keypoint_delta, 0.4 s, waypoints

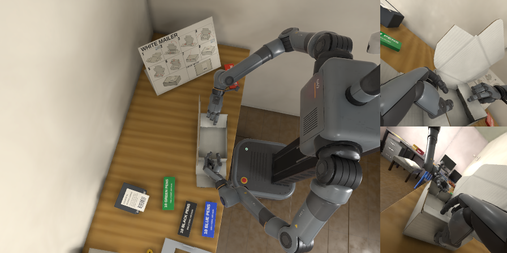R 120 1248 483, -10 95 -29, -27 -31 -91, 28, tips 16 17 124, 26 79 125, 6 44 73, -13 41 65. L 110 1243 280, 21 17 96, 97 -14 -19, 8, tips 22 -28 123, 25 -62 123, 6 -44 68, -13 -41 61. Base. Camera 1309, -1 94 33, 100 1 0

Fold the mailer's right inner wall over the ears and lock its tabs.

R499502498494495486503505517t502509498i499493499m500500499r500500499 L500507498515497497486503502t494510501i501488502m500500506r500501506 B500500500
